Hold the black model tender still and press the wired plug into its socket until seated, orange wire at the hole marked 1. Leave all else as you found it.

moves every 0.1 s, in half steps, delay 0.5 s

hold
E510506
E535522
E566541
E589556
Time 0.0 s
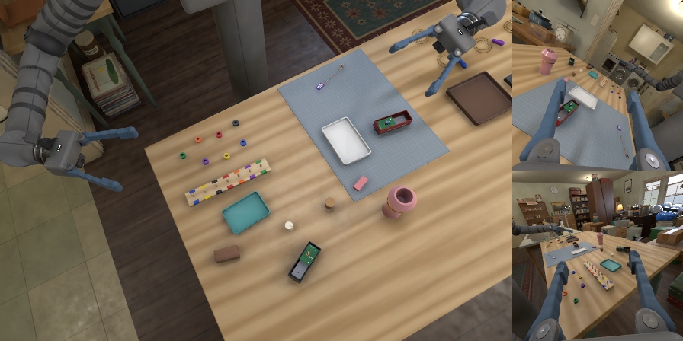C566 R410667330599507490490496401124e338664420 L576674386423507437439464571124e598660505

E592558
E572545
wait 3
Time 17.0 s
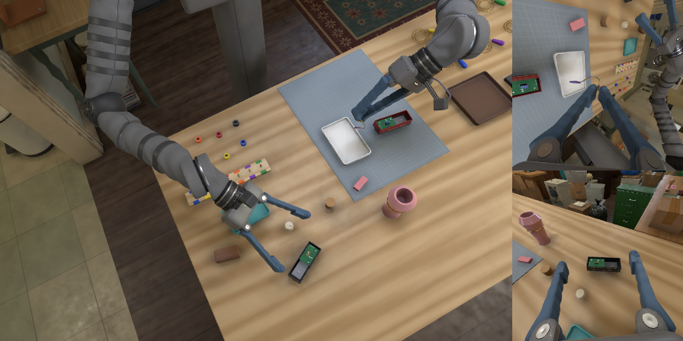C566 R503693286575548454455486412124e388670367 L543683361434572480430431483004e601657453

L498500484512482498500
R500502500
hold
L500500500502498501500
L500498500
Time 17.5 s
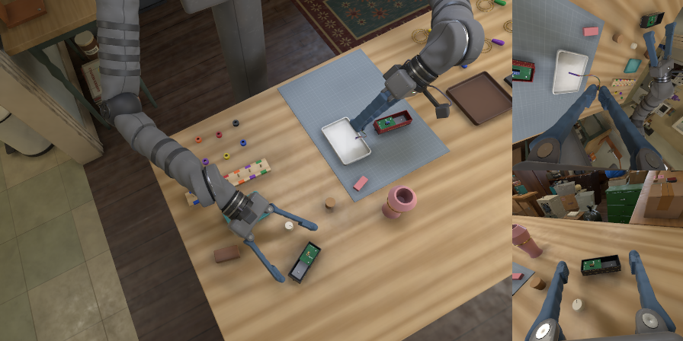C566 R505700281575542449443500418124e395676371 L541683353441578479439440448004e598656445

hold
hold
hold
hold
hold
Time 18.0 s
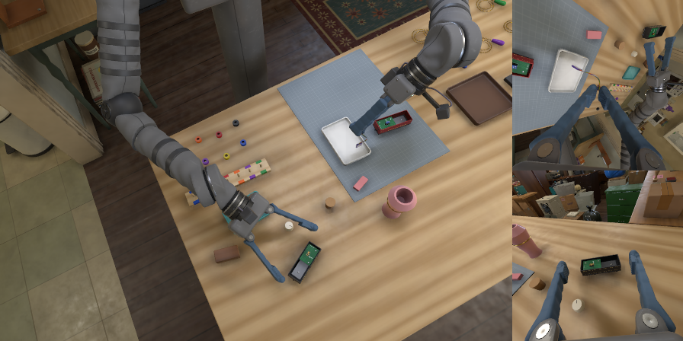C566 R505700281574542448443500418124e395676371 L541683351444580479443444441004e597656442

hold
hold
hold
hold
hold
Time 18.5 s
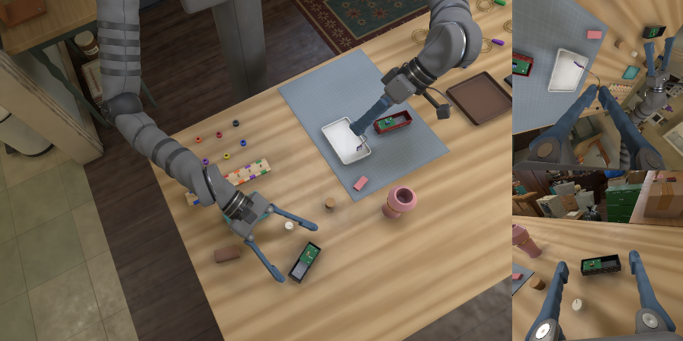C566 R505700281574542448443500418124e395676371 L541683352443580479443444440004e597656442

hold
hold
R506506496 L499500497503496499500
R510516491500500500493 L499500491506490500500
R517528483 L496500483513480499500e487504480
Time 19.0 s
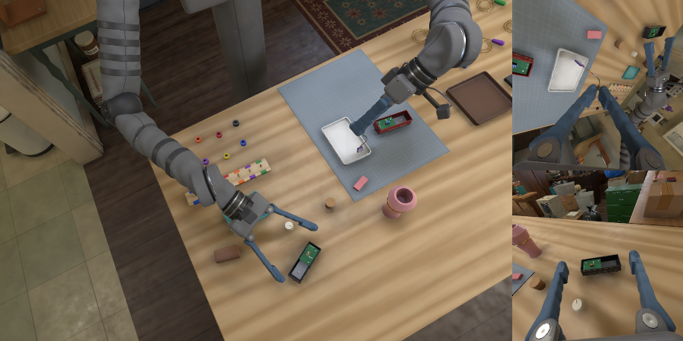C566 R505700281574542448443500418124e395676371 L541683351443580479443444440004e597656442

R521538480499498497490 L495500474520472499500
R520538482 L494500467522464498500
R516532487500500500487 L494500465525458497500
R509520493500500500500 L492500465525456497500
R504512495500500500492 L493498463525454497500
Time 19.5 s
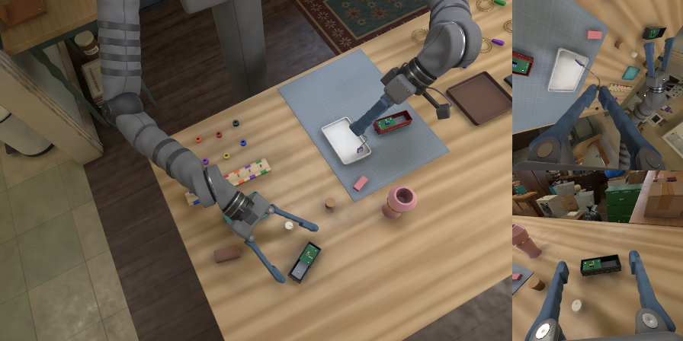C566 R506701281574542449443500418124e396676371 L541683351444580479444444439004e597656442

R501506498500500500500 L493498463525454497500
R500504500500500500490 L493498463524454499500
R500504500500500500490 L495498464522454498500
R500504500500500500490 L494500465520456497500
L496500473518464498500
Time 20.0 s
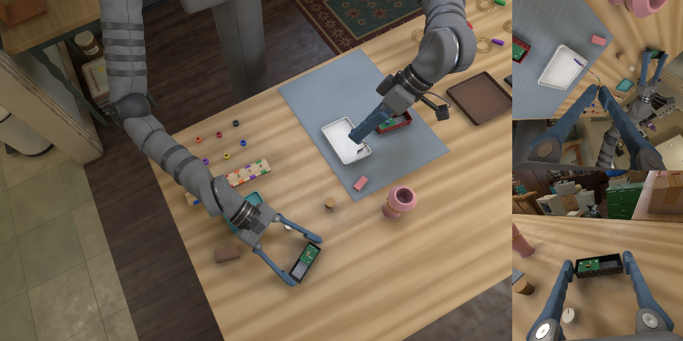C566 R509707278575542449444501417101e401676370 L540683346449583479458454422004e594656435

L495500479513474499500
L499500487507484498500
hold
hold
hold
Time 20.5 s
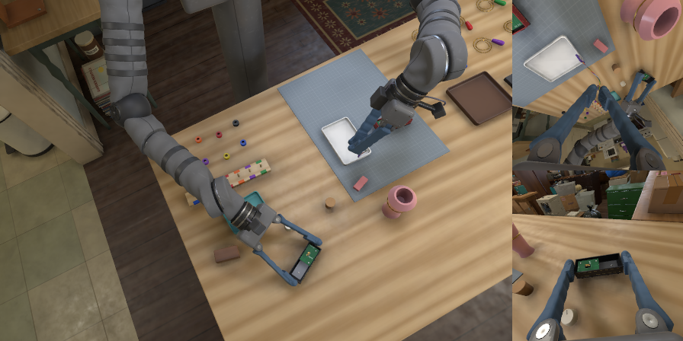C566 R509707277575542449444501417095e401676369 L538682339456587478484468407004e590654428

hold
hold
hold
L500500500502500501500
hold
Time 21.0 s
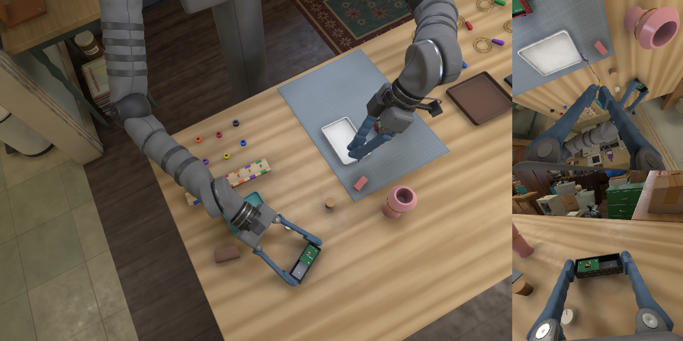C566 R509707277575541449444501417095e401676369 L538682336461589478498475403004e588653424

hold
hold
hold
hold
hold
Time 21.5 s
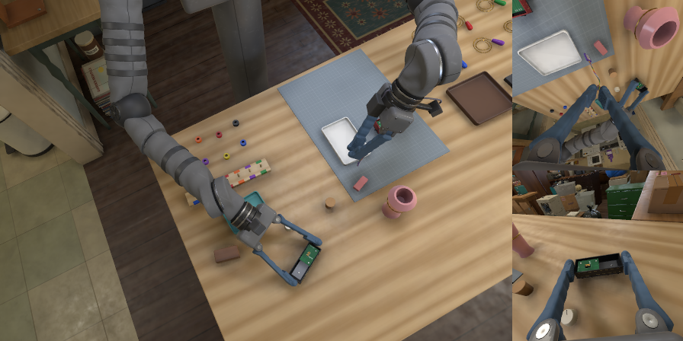C566 R509707277575541449444501417095e401676369 L538682336461589478498475403004e588653424

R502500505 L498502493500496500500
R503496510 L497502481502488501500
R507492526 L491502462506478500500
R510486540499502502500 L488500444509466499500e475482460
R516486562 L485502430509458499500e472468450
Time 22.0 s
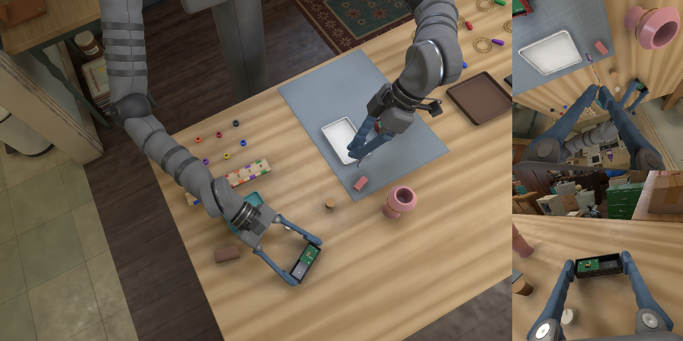C566 R509707277575541449444501417095e401676369 L538682336461589479498476403004e588653424

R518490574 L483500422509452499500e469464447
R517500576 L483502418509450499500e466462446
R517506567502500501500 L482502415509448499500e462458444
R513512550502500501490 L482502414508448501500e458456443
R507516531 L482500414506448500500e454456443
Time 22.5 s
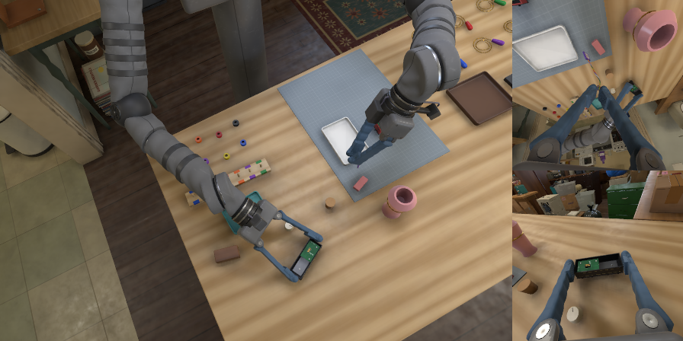C566 R510707280575542449444501417095e400678371 L537683331462590477507479403004e585652421

R502518518 L484500414506446502500e448458445
R499520508 L484502416506446502500e444456446
R498520506 L484502416504446501500e437456447
L484504416504448501500e428462448
L482510420504452501500e423464450
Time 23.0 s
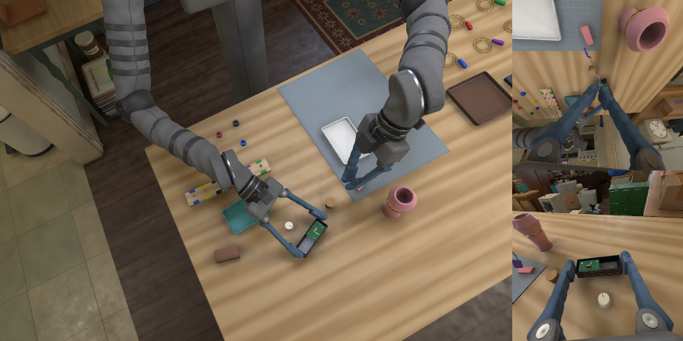C566 R514706293574542448443500418093e399684379 L534683315471592473539485409004e578644410

L481522428504458501500e419468455
L479540449504468501500
L476558467506480500500
L471568491509490499500
L467570508511496500500
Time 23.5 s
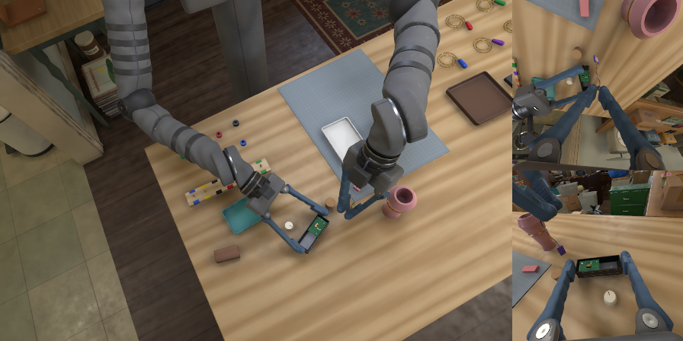C566 R514706295575541448443500418093e400685380 L531683301479593469566490425004e567636399

L461560521511498500500
L460550530511500500500
L456536534511500500500
L456526536511500500500
L461520534
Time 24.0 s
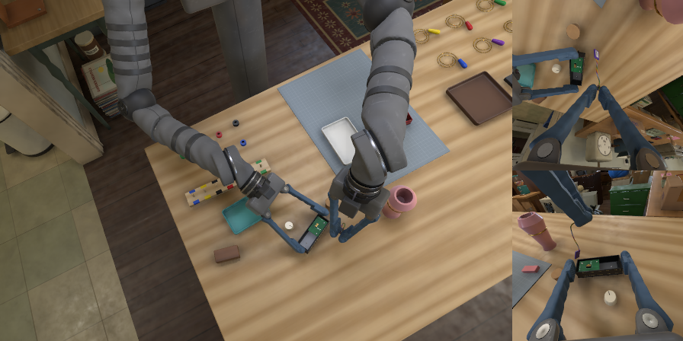C566 R514706295575541448443500418093e400685380 L527689290485594468581493442004e552632392

L467514528508500501500
L478508517
L487504510
hold
hold
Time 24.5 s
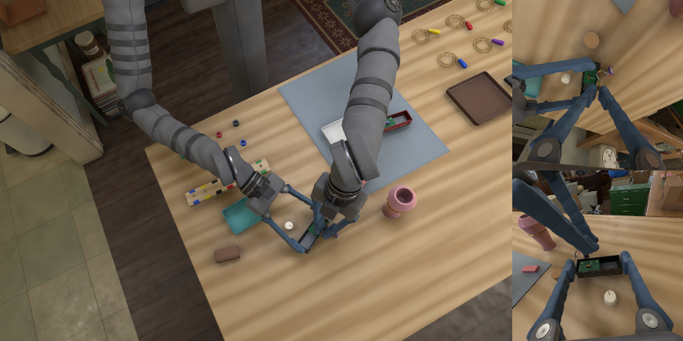C566 R514706295575541448443500418093e400685380 L519700294486596474582497443004e548637392

L500502500
hold
hold
hold
hold
